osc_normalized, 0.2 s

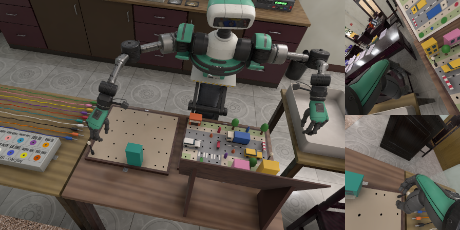R 642 -478 960, -4 2 -100, 93 -37 -4, 27, tips 15 26 124, 24 68 125, 6 68 125, -10 40 66, -21 39 59. L 458 417 1024, 0 0 -100, -99 -17 0, 25, tips 15 -27 124, 24 -67 125, 7 -67 125, -10 -40 66, -22 -39 60. Base. Camera 1218 -101 1790, -68 -8 -73, -17 98 5

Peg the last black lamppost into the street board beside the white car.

[0.075, -0.213, -0.028, 0.000, 0.003, -0.121, 0.43, 0.000, 0.000, 0.000, 0.000, 0.000, 0.000, 0.000, 0.000, 0.000, 0.000, 0.000, 0.000, 0.000, 0.000, 0.000, 0.000, 0.000, 0.000, 0.000, 0.000, 0.000, 0.46, 0.000, 0.000, 0.000, 0.000, 0.000, 0.000, 0.000, 0.000, 0.000, 0.000, 0.000, 0.000, 0.000, 0.000, 0.000, 0.000, 0.000, 0.000]
